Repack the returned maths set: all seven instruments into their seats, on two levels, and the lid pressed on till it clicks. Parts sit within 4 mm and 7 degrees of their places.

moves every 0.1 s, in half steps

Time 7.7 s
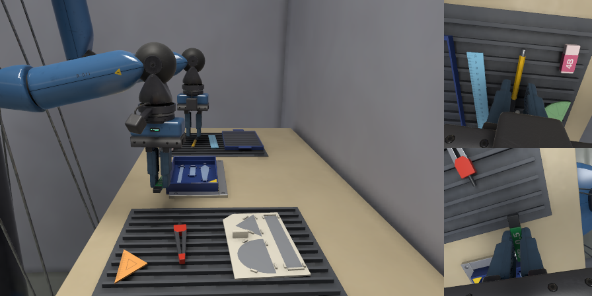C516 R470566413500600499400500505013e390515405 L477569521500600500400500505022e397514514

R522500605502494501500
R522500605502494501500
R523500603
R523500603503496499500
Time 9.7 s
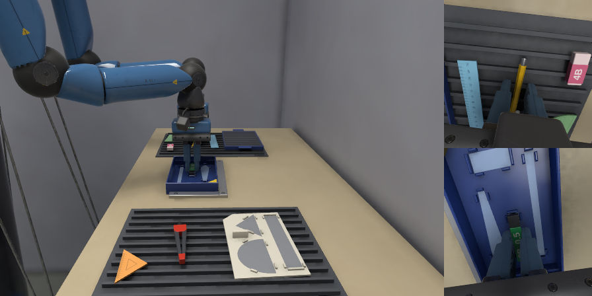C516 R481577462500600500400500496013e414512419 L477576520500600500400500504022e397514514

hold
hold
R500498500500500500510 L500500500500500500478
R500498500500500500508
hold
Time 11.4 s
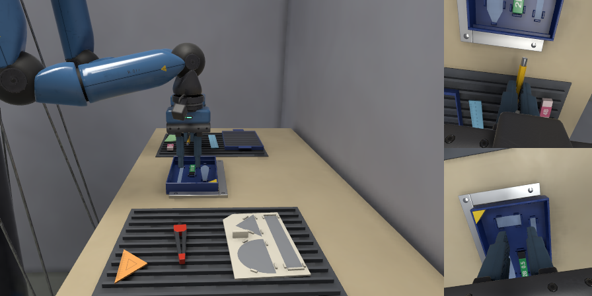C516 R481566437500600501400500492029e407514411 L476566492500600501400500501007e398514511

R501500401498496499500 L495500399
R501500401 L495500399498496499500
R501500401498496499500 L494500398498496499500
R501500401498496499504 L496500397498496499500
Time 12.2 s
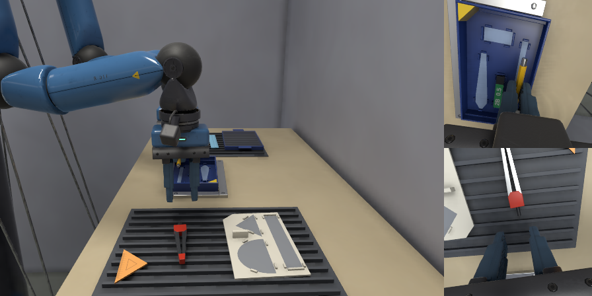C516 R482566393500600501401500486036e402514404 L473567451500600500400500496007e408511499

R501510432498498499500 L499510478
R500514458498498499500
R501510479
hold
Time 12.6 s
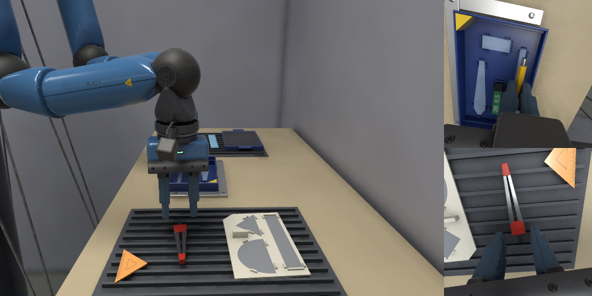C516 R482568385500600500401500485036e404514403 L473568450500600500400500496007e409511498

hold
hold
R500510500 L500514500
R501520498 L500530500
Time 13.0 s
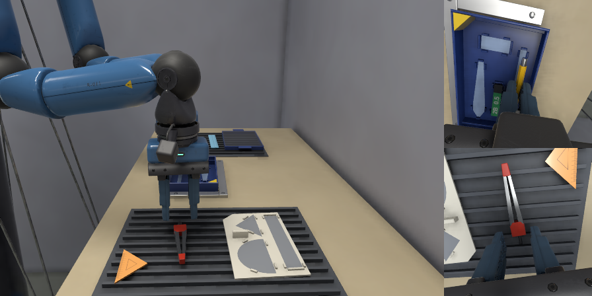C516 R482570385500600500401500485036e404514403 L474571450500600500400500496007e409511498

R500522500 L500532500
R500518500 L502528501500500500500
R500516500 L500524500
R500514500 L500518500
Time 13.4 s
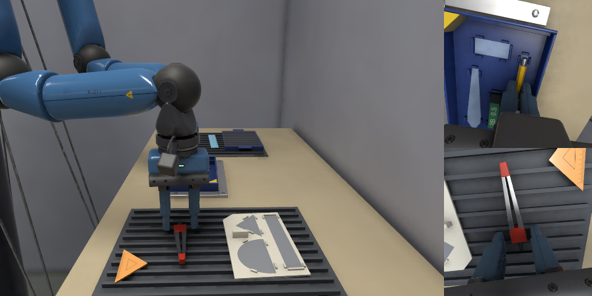C516 R482574384500600500401500485036e404514403 L474577450500600500400500496007e410511497

R500508500 L500508500
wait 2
R500500500500500500464 L500500500500500500510
L500500500500500500508
hold
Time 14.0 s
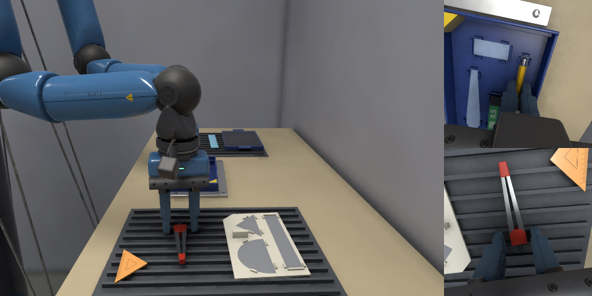C516 R482575384500600500401500485036e404514403 L474577450500600500400500496007e410511497

hold
hold
hold
R499494502 L498496499
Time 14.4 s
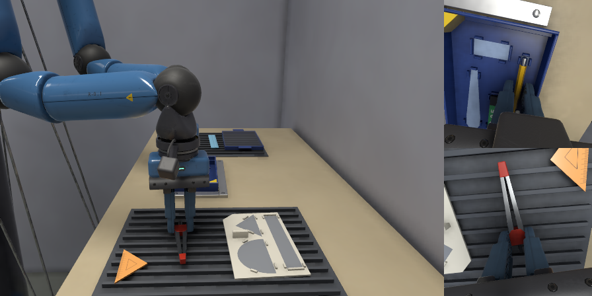C516 R482575384500600500401500485021e404514403 L474577450500600500400500496015e410511497

R499476502 L498476499
R499456508 L498454506500500500503
R503454539500502500500 L492448535500498500500
R505462576500504500500 L484454569500498500506
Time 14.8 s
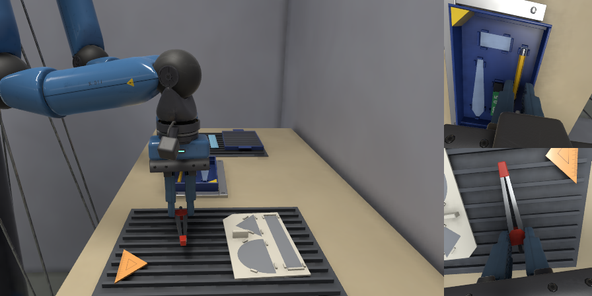C516 R482567388500600500401500486021e404514404 L473569453500600500400500495018e408512499

R506478598 L478472592500498500500
R508494605500502500500 L477490602499496502504
R508500605500504500500 L475500606
R508500605502504501500 L475502606502498501503
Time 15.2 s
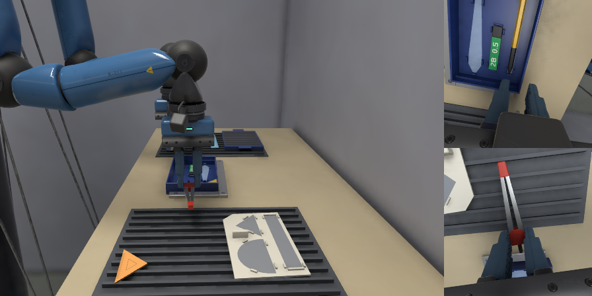C516 R484565411500600499401500488021e404514406 L468565474500600499400500493025e396514509

R510500605502504501500 L474502605503496499500
R510500603502504501500 L474500603502496501503
R508500605502504501500 L476502604
R508500605503504499500 L477506600502498501500
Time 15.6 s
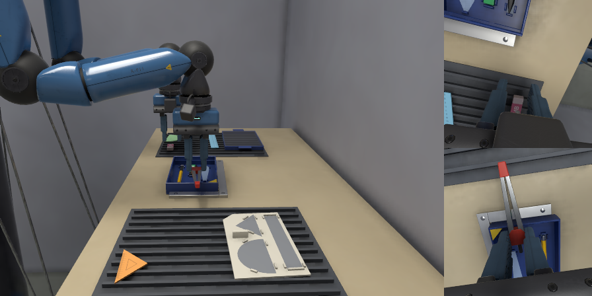C516 R486565434500600499400500491021e410513411 L463566497500600499400500491031e385515514

R510500605501504498500 L482512576
R510502605500504500500 L487516548503498499500
R510502603502504501500 L494510523
R508504596 L499504508
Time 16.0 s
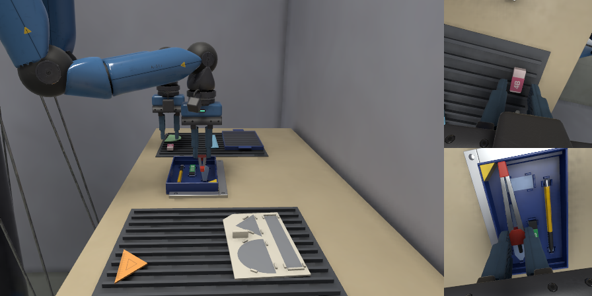C516 R488565457500600499400500495021e418510419 L459568509500600500401500489031e380514514

R506510574502502501500 L501500503500500500500
R504514548
R501508522
hold
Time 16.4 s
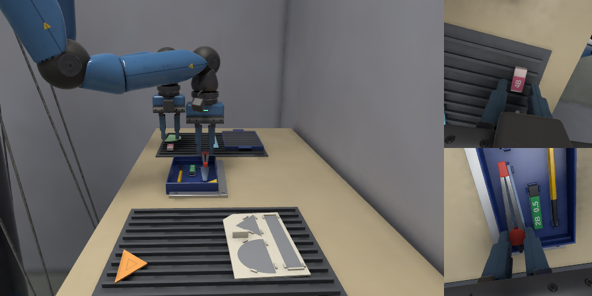C516 R489567469500600500400500495021e422508425 L460568509500600500401500489031e380514514

hold
hold
hold
L500500500
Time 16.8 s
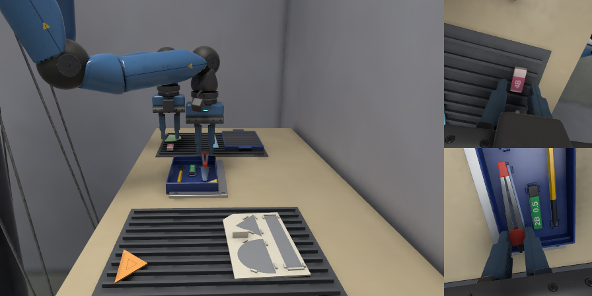C516 R488567469500600500400500495021e422508425 L460568509500600500401500489031e380514514

R500508500 L500506500
R500522500 L499516497500502500500
R500530500 L499522497
R500530500 L499520497
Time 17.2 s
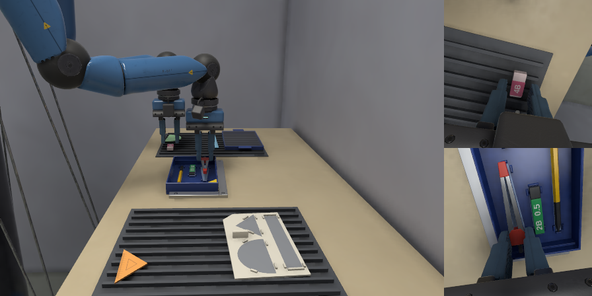C516 R488572469500600500400500495021e422508425 L460572509500600500400500490031e380514514

R500524500 L500518500
R500520500 L500516500
R498514499 L500510500
hold
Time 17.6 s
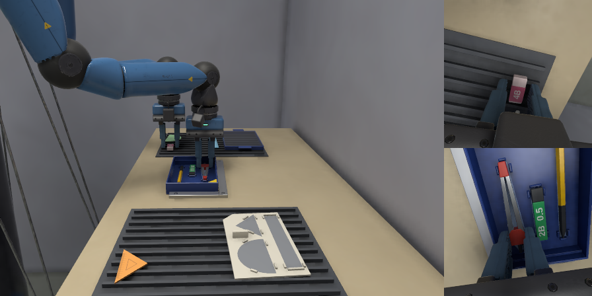C516 R488576469500600500400500495021e422508425 L460575509500600500400500490031e380514514

L500500500
R500500500500500500510 L500500500500500500469
R500500500500500500506
hold
hold
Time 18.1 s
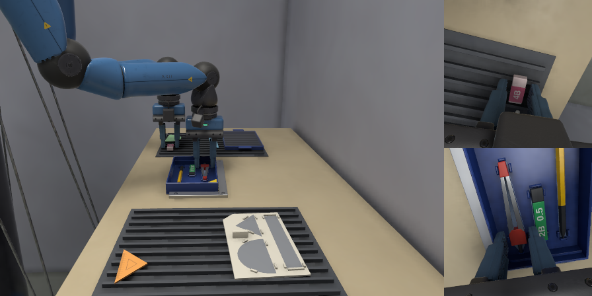C516 R488576469500600500400500495031e422508425 L460575509500600500400500490026e380514514

hold
hold
R500496500 L500494500
R500476500 L500474500
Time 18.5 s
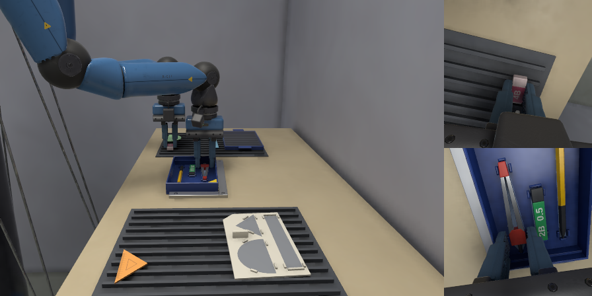C516 R488576469500600500400500495027e422508425 L460574509500600500400500490018e380514514

R501458496500502500500 L502454494500498500500
R505454474500514500500 L507454473500484500500
R510458448500526500500 L515464450500470500500
R513476434500532500500 L521480442500464500500
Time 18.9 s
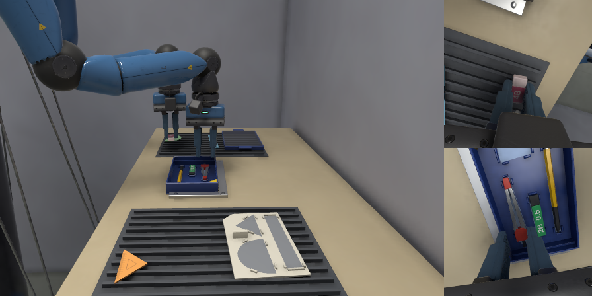C516 R490567463500600500400500506027e421509422 L461565503500600500402500478018e383515514

R515492429500534500500 L524494438499462502500
R515500427498534499500 L522500438499462502500
R516500429498534499497 L521500440498464499500
R514500431500534500500 L521500440498464499500
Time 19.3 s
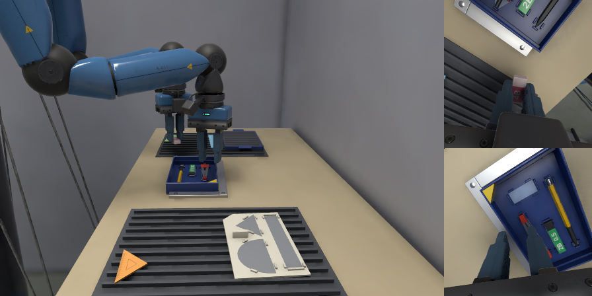C516 R493566447501600500405501532027e419510416 L467565490500600500413500451018e390515513

R515498429500536500500 L521500440498462499500
R515500429500536500500 L521498440500462500500
R515500429500534500500 L522498438500462500500
R515500429498534499500 L522498438498462499500
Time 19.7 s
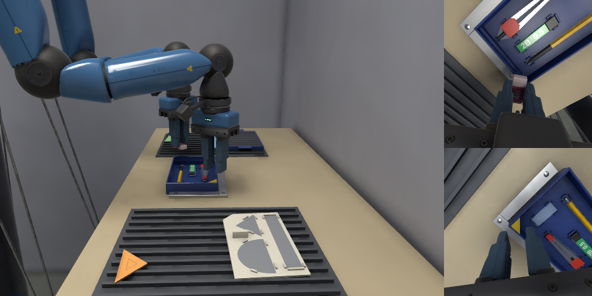C516 R496566431500600501417500556024e419511412 L471565476500600501431500428018e399514508

R515500429498534499500 L521500440498462499500
R515500429500534500500 L521500440500462500500
R515498429500534500500 L521498440500462500500
R516498429498536499500 L521498440498464499500
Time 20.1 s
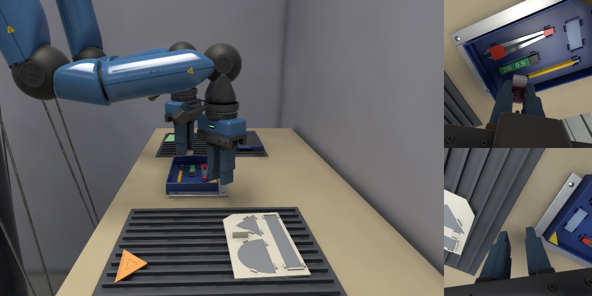C516 R500566415500600500435500576024e420511408 L476565462500600501455500411018e407512502

R516500429498536499497 L521500440498464499500
R515500429500534500500 L521500440500462500500
R515498429500534500500 L521498440500462500500
R515498429500534500500 L521500440498462499500
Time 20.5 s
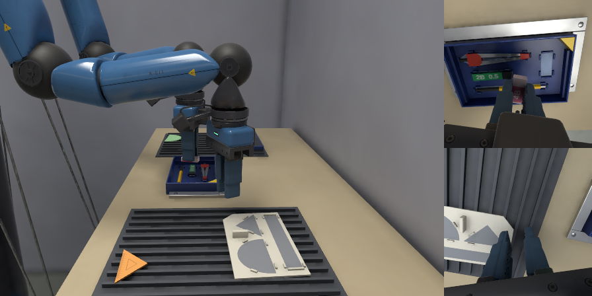C516 R503566399501600500458500591021e423510404 L481565449500600501482501402018e416508494

R515500429500534500500 L521502442498466499500
R514500431498534499500 L515508457500474500500
R513502434497532501500 L508512471500482500500
R511508451500524500500 L505510487498490499500
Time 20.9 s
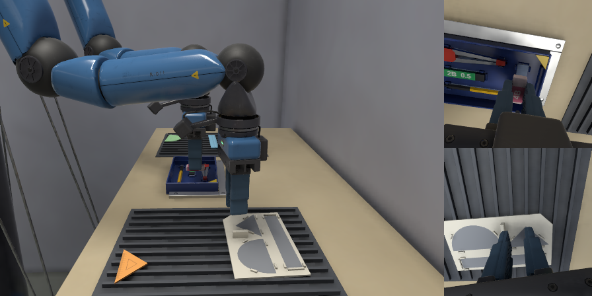C516 R506566384500600500483500599021e428508399 L485567438500600501503501400018e422505487

R507514468500516500500
R503508486
R501500496498502499500
hold
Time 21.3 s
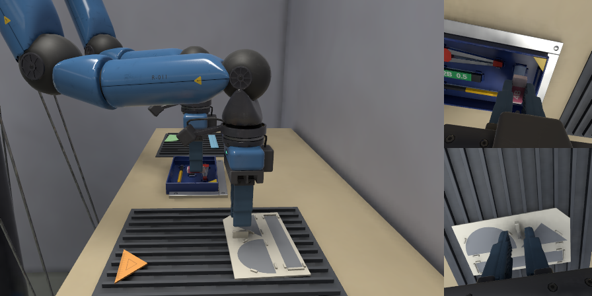C516 R507568379500600500491500600021e429507397 L485567438500600500505500400018e422504487

hold
R500512500 L499514497
R500522500 L499528497
R500522500 L498532499
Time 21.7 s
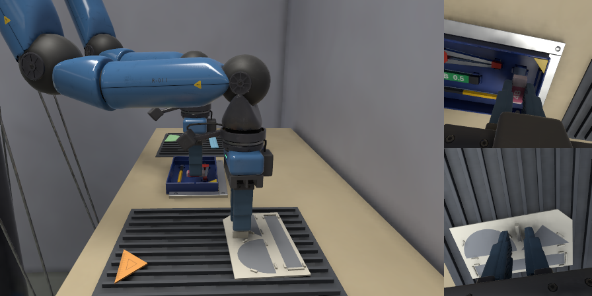C516 R507570379500600500491500600021e430507397 L485570438500600500504500400018e422504487

R500518500 L500528500
R499516502 L500522500
R499512502 L498516499
R498506499 L498510499
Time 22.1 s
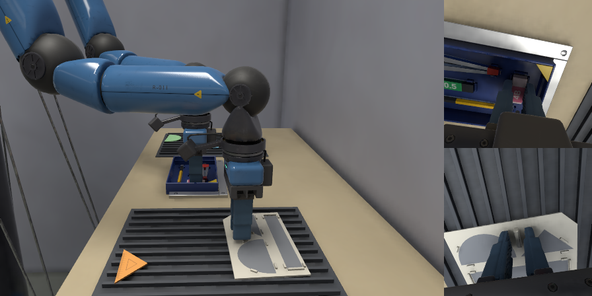C516 R507574379500600500491500600021e430507397 L485576438500600500504500400018e422504487

L500502500
R500500500
R500500500500500500479 L500498500500500500510
L500500500500500500507
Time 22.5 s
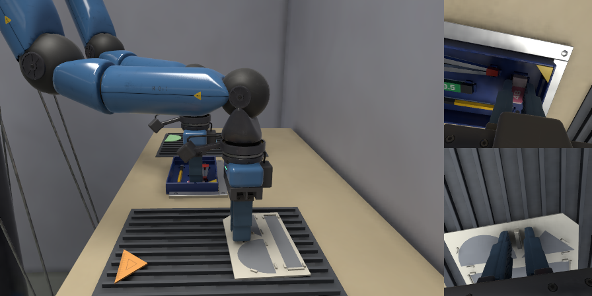C516 R507575379500600500491500600021e430507397 L485576438500600500504500400018e423504487

hold
hold
hold
hold
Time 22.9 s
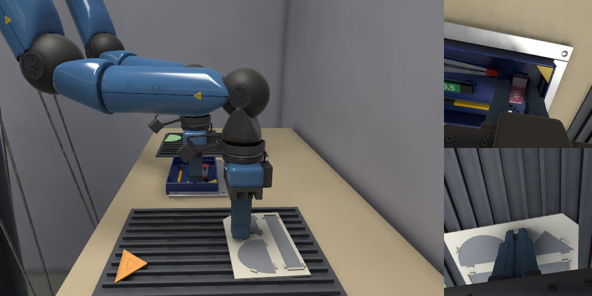C516 R507575379500600500491500600005e430507397 L485576438500600500504500400025e423504486

R500494500 L500494500
R500474500 L500476500
R499454504500498500500 L498458506500502500500
R495452513500484500500 L500454530500512500500
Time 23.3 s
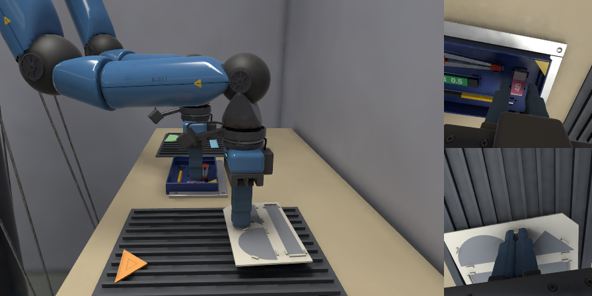C516 R507568380500600500488500599005e429507397 L485570439500600500502500400025e422504487

R493460525500470500500 L503460558500524500500
R493476532500466500500 L504476573500532500500
R493492532500464500500 L504492580502534501503
R492500529500462500500 L506502580502536501500
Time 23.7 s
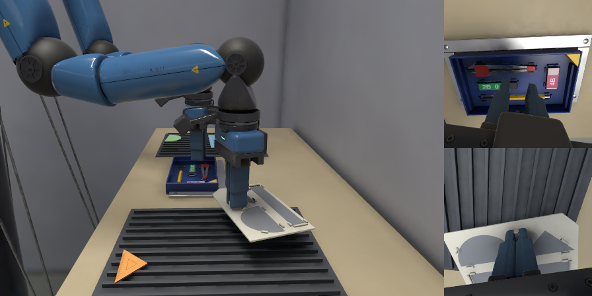C516 R506564386500600499462501592005e427508400 L486565455500600500478500402025e418508495

R492500529500462500500 L508502579500536500500
R492498529502464501500 L506500580500534500500
R494498530502464501500 L504500580502534501500
R493498532500464500500 L504502580502534501500
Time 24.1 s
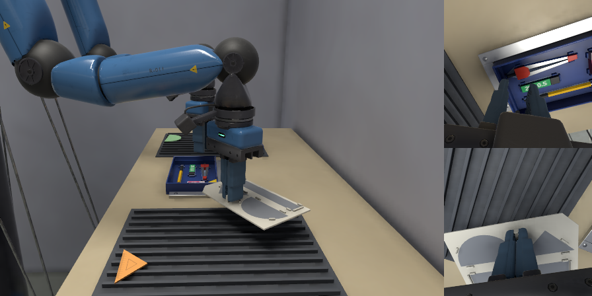C516 R504564393500600500437500578005e425509402 L487566473500600499453499412028e414511502

R491500531500462500500 L506500580500536500500
R492500529500462500500 L506500580500536500500
R492498529500464500500 L506500579503534499500
R491498531500464500500 L504500578503534499500
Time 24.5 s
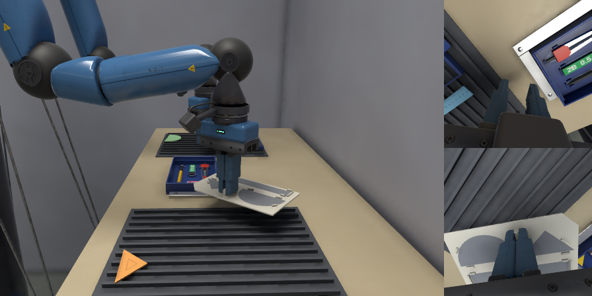C516 R502564400500600500418500557005e423510404 L488566491500600500431500428028e411512508

R492498529500464500500 L504500580500536500503
R492498529500462500500 L506500580500536500500
R494498530500462500500 L506500580502534501500
R493500532500464500500 L506500579502534501500
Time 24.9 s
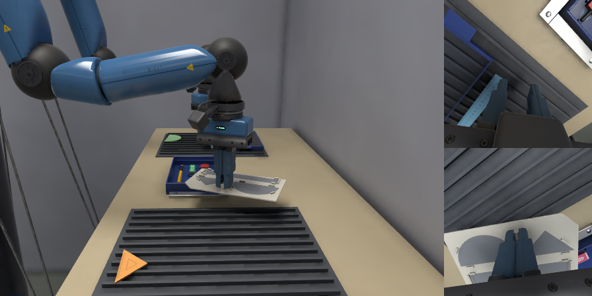C516 R501563406500600499405500530005e421511406 L490566509499600500414499449031e410512512

R491500531500464500500 L506500579500536500500
R492498529500464500500 L506500579500536500500
R494498530502464501500 L506500579503534499500
R494498530502462501500 L504502578503534499500
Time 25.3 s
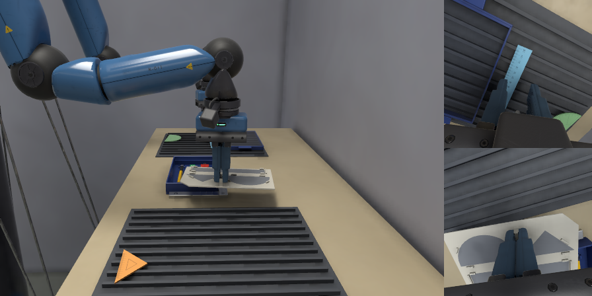C516 R499563413500600500400500502005e420511407 L491566526500600500403499474031e412512516

R492498529500462500500 L504504573500532500500
R491498531500464500500 L503510556500524500500
R491500531500464500500 L502514537502516501500
R492500529500462500500 L500510517502508501500
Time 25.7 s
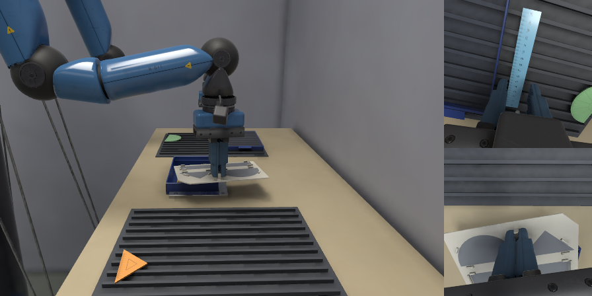C516 R497563420500600499404500473005e419511409 L492569537499600500400499490031e414511519

R492498529500462500500
R492498529502464501500
R492498529502464501500
R492498529500464500500
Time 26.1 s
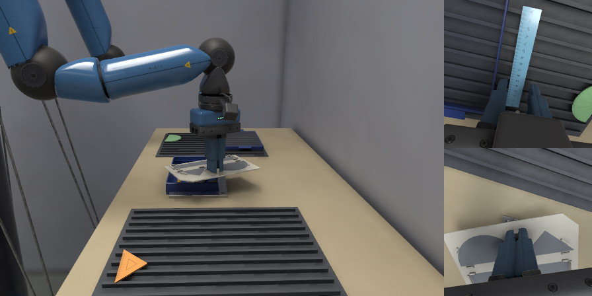C516 R496563426500600500415500447005e418511410 L492569537499600500400499491031e414511519

R493498532500464500500
R493498532500462500500
R492498529501462498500
R492498529503464499500
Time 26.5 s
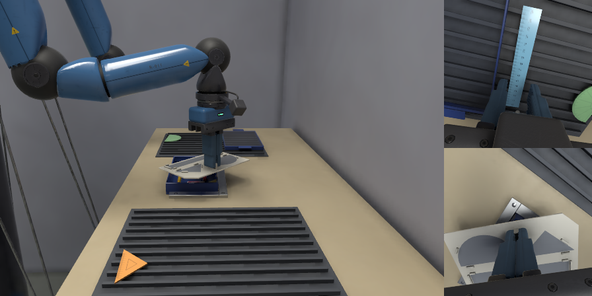C516 R494563433501600500434500425005e417511412 L492569538499600500400499491031e414511519

R492498529502464501500
R492498529500464500500
R493498532500464500500
R493498532500462500500
